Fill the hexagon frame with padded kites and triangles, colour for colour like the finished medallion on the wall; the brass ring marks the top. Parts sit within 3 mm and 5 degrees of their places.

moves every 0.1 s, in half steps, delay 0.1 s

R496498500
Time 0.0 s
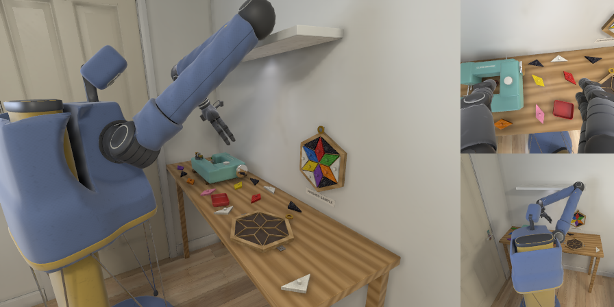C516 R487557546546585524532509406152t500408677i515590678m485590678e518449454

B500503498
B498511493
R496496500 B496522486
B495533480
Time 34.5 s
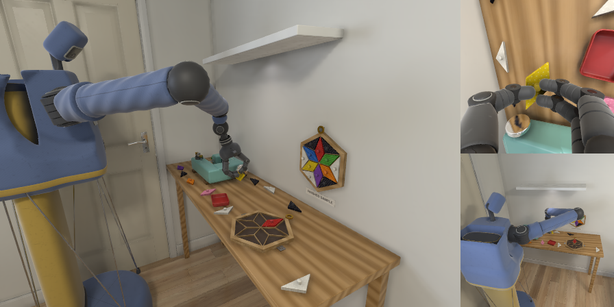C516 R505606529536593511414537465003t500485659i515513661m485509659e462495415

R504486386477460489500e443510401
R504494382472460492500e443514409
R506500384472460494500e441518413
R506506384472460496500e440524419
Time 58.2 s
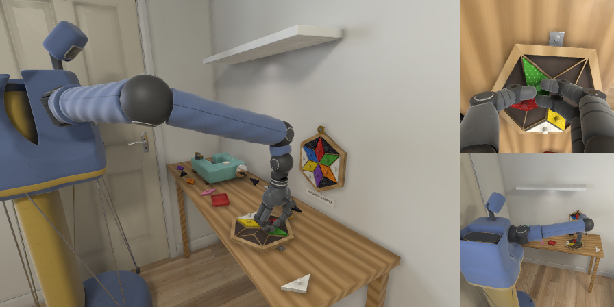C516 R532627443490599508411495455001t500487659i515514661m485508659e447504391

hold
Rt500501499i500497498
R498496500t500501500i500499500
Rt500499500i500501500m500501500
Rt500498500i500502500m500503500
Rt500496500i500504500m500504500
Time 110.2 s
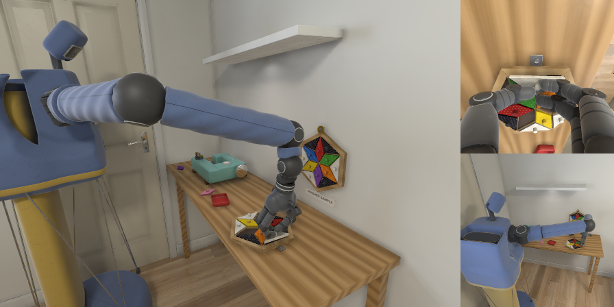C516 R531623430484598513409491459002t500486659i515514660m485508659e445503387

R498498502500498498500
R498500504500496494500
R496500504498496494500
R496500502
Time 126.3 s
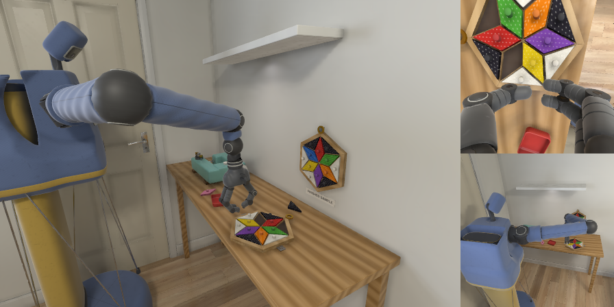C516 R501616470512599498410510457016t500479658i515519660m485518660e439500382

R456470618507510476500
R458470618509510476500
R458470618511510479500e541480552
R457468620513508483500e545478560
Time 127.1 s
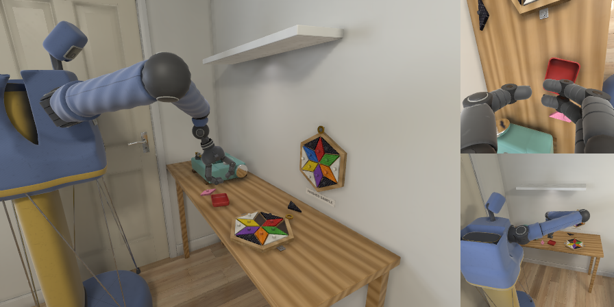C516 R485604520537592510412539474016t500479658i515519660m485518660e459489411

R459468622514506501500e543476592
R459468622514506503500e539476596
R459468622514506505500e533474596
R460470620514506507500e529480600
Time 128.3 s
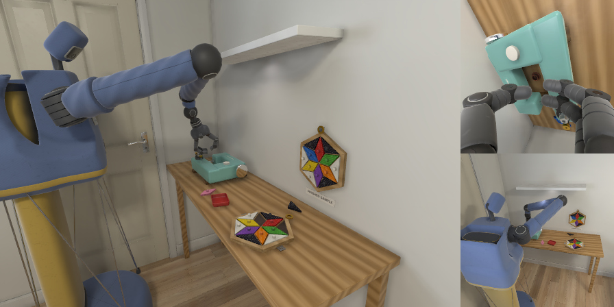C516 R460588598530591528405532497016t500479658i515519660m485518660e475475481

R455488624510506509500e497508602
R453492626508506508500e492510606
R453496624503506510500e486510611
R455504624499506514500e482518615
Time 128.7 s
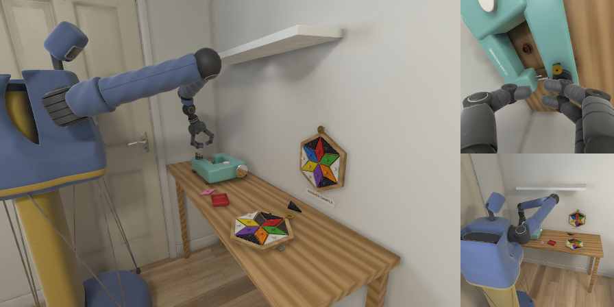C516 R451587624524592530403525502016t500479658i515519660m485518660e472476505

R455512624495506516500e475524621
R458522618487506517500e467528630
R458530614483506517500e457532638
R460544608479506517500e448540639
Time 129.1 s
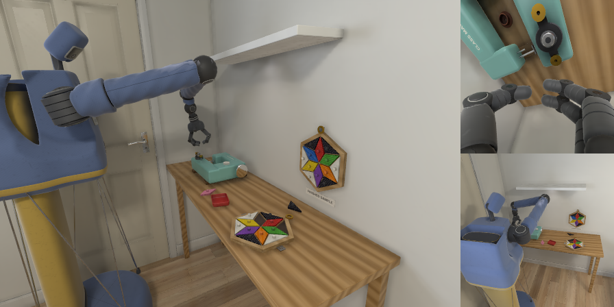C516 R442592649514597521401513505016t500479658i515519660m485518660e465480533

R461558600477506517500e438550643
R465574588477506515500e433558637
R470586576479504513500e429564626
R477594555484504507500e432550605
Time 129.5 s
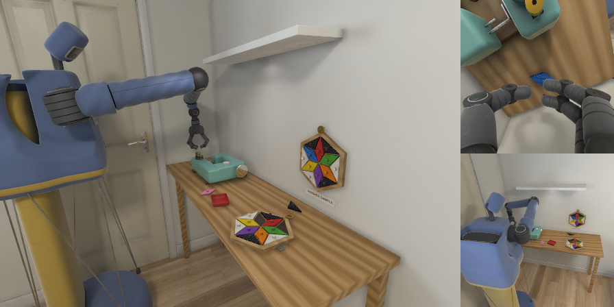C516 R434610669501600502400500508016t500479658i515519660m485518660e451491561

R484588539492502504500e448540573
R491570522e470538542
R495548510
R498524502
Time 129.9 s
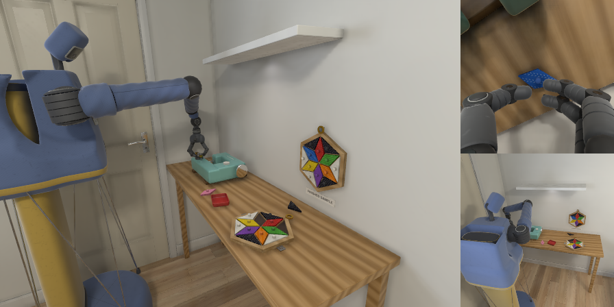C516 R432623674500600499400500509016t500479658i515519660m485518660e443498572

hold
hold
hold
hold
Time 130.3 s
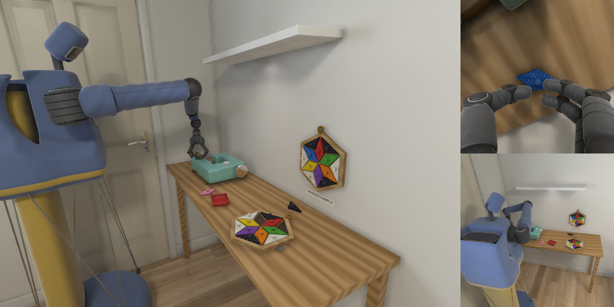C516 R432624674500600500400500509016t500479658i515519660m485518660e443499572

hold
R498498498
hold
R498498498
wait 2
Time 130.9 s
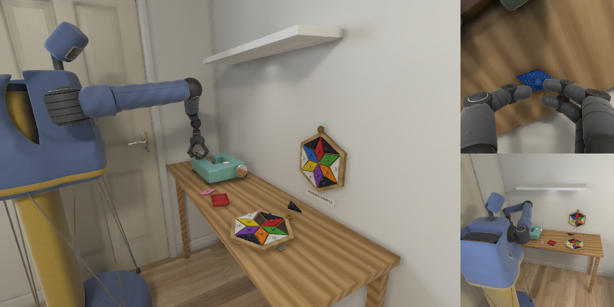C516 R432624673500600500400500509016t500479658i515519660m485518660e444499572

R498498500
R498504500500502500500
R496512500500504500500
R494518500
R496520500
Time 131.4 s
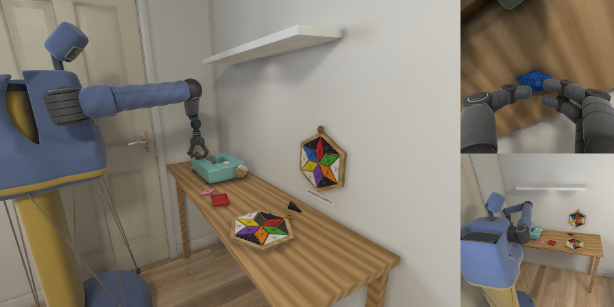C516 R432627673500600500401500511016t500479658i515519660m485518660e444501572

R496518500
R498514500
R498506500
hold
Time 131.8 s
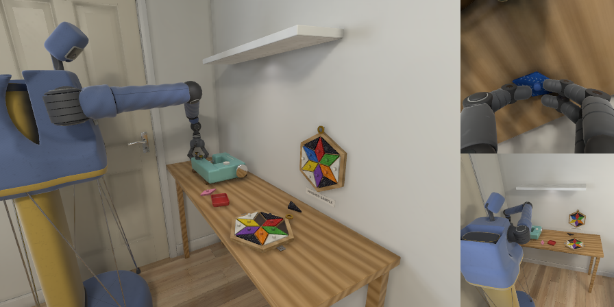C516 R432630674500600500401500511016t500479658i515519660m485518660e443503573

hold
Rt500505500i500495500m500495500
hold
R498498500t500505500i500495500m500495500
Rt500504500i500495500m500495500
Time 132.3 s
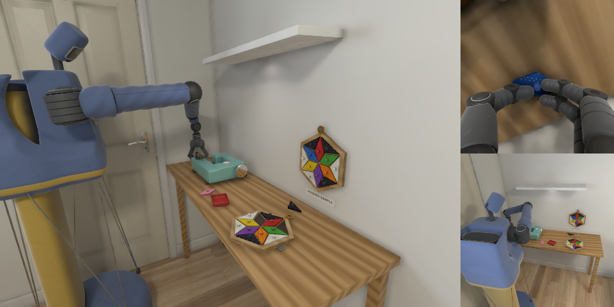C516 R432630673500600500401500511007t500484658i515514660m485514660e444503573

Ri500495500m500495500
Rt500498500i500501500m500495500
Rt500500499i500499499m500500499
Rt500502498i500497498m500500499
R498494500i500497499
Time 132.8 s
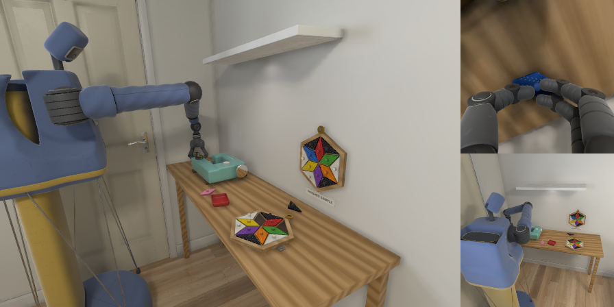C516 R432630674500600500401500511004t500484658i515513660m485509660e443503573

R498488498
R502472496500502500500
R504454494t500502500
R513430489500504498500
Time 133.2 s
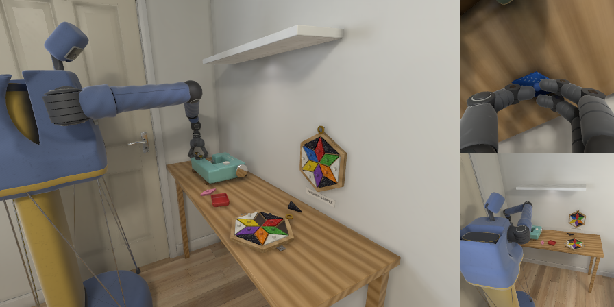C516 R432626673500600500401500512003t500485658i515513660m485509659e445500571

R521410477504506496500t500501500e522442465
R536398464510510495500
R549402449518512493500
R559414437525516489500
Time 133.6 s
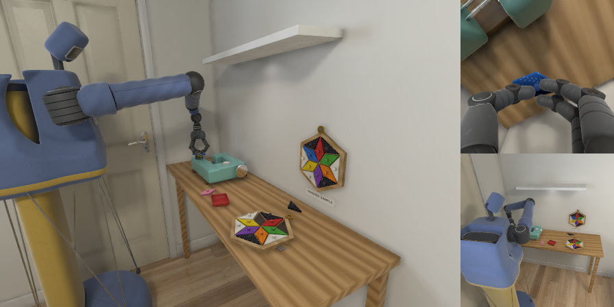C516 R440606666505600508402503518003t500485658i515513660m485509659e453487557

R566428427527518487500t500502499i500497499m500499500
R566444421527520487500e564472361
R569456414525520487500e555480363
R569464408523522487500i500496498e547490364
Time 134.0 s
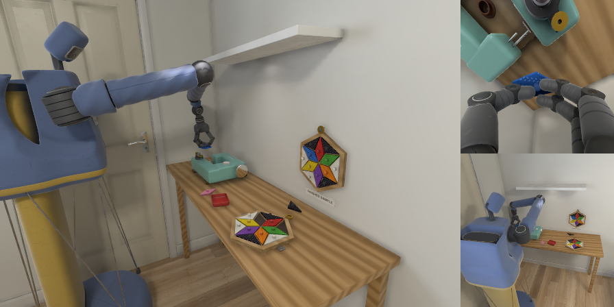C516 R453594653515596524405507531003t500485658i515513661m485509659e467480528

R569472404521522489500e541498364
R568480398514524493500i500497498e533502372
R568486394510524495500e527508377
R566492391506524498500e518506387
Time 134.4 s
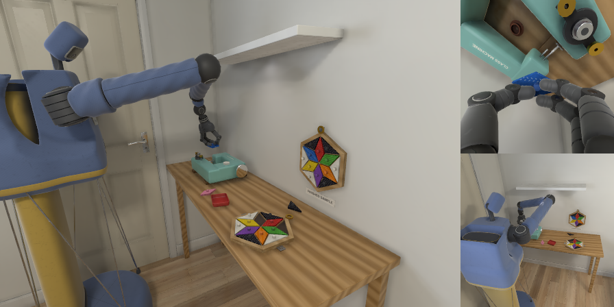C516 R468589632526591533412508547003t500485658i515513661m485509659e474479501

R562496389502524500500e514508391
R556498387500524502500e507506398
R554500387500526502500e506510396
R550504385500524502500e502514396
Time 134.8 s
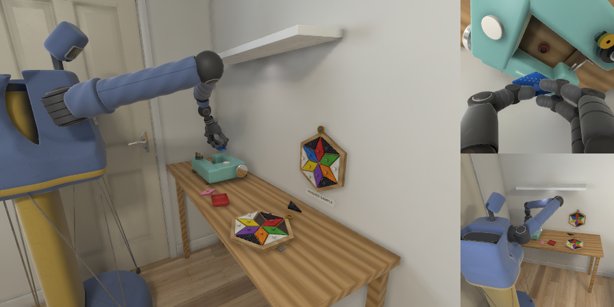C516 R482589608531590530422506562003t500485658i515513660m485509659e476480478

R548508382500524502500e498516396
R544510382500524502500e492512395
R543510380500524502500e488516395
R539512380500524500500e486522397
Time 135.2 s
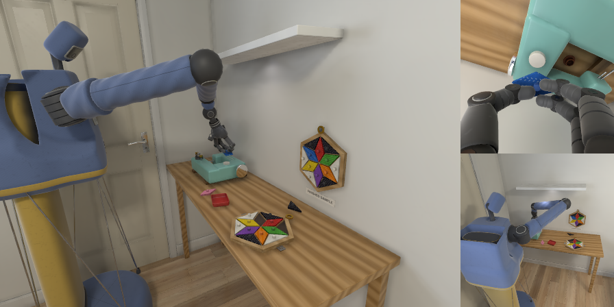C516 R493591583534590526434504575003t500485658i515513660m485509659e474482455

R537514380500524500500e482522397
R533516380500522500500e477524401
R533516378500522502500e472524396
R531516377498524502500e469524400
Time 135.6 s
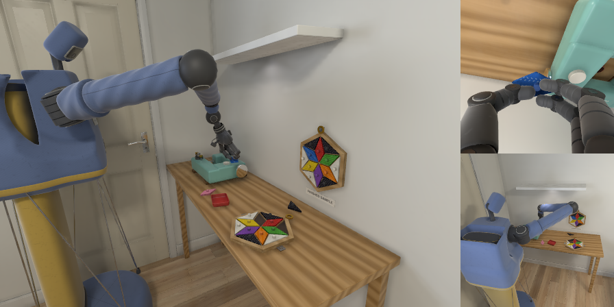C516 R501594557538590520447503585003t500485658i515513660m485509659e469487433

R529518377498524502500e467524408
R529520379498522504500e463524408
R529520379496522508500i500496498e463524414
R527520377495522512500e462526422
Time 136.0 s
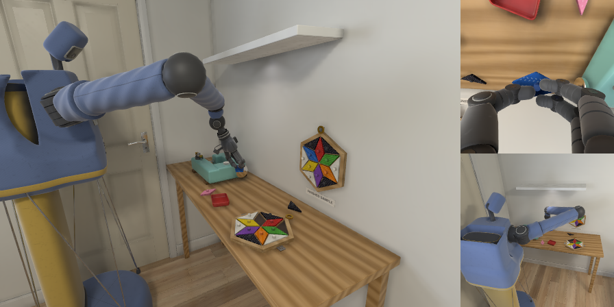C516 R509600527537592512463502593003t500485658i515513660m485509659e462491414

R527520379495522516500t500503499e464522432
R526522381495520520500e465522438
R526524381495520522500e469518448
R526526381495520524500m500499500e472518456
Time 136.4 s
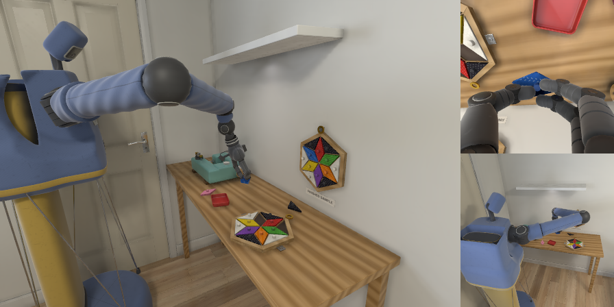C516 R514604505527596506475501597003t500485659i515513661m485509659e454495400

R526526385495520524500e480518469
R526530385497520526500e483516475
R526536387497520526500
R526542393497518522500
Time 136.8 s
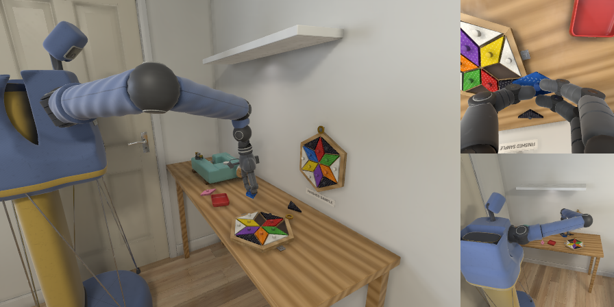C516 R519611480510600501489500599002t500485659i515513661m485508659e449498394

R521548407499514514500
R516546429500510506500
R506540456498508502500
R503524480
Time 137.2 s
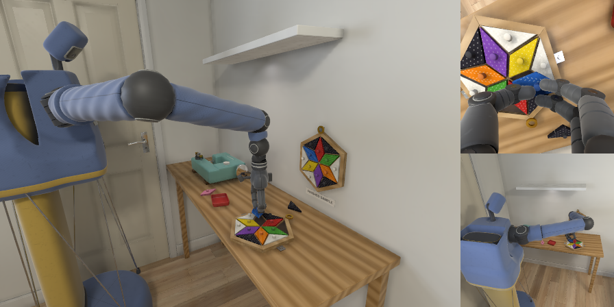C516 R524622462500600501499499600002t500485659i515513661m485508659e448503391

hold
hold
hold
hold
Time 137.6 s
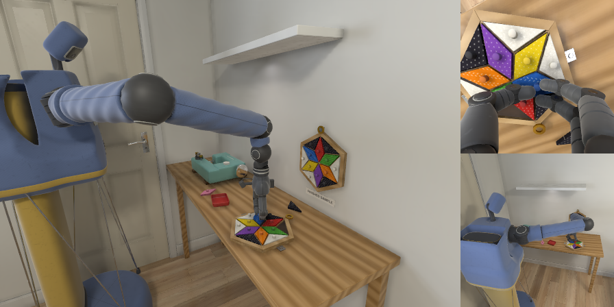C516 R524624460500600500500500600002t500485659i515513661m485508659e448503391

hold
hold
R498496504
hold
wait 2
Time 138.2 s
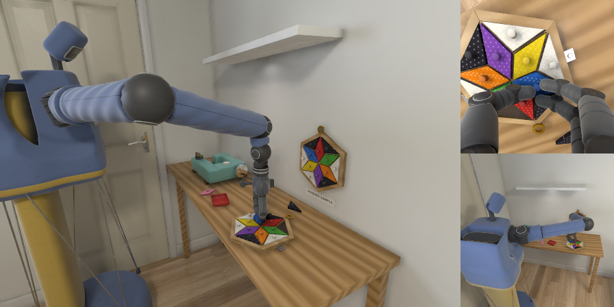C516 R524624461500600500500500600002t500485659i515513661m485508659e448503391

R498500502
R498504502500500502500
R500508502e511498515
R500508500
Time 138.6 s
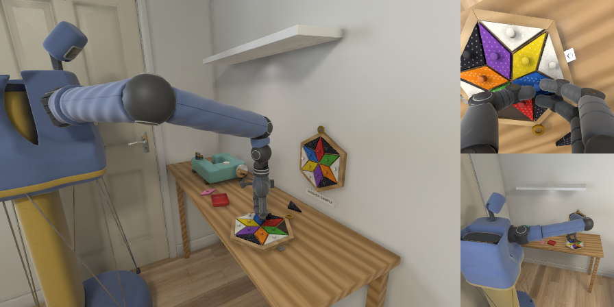C516 R524626461499600500500500600002t500485659i515513661m485508659e449503393

R500506500
R498504500
R496504502
R496502502
